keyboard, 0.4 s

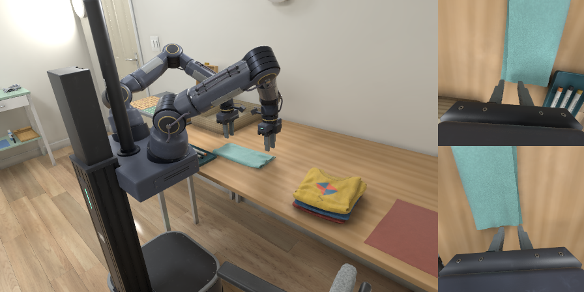R 176 575 1131, 0 100 0, 69 0 72, 28. L 3 576 1297, 1 100 0, -68 0 -74, 28. Base. Camera 1423, -4 44 90, 100 8 0

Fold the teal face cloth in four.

R> d1 r14 s11 e4 z3 L> a4 r11 s2 k1 q14
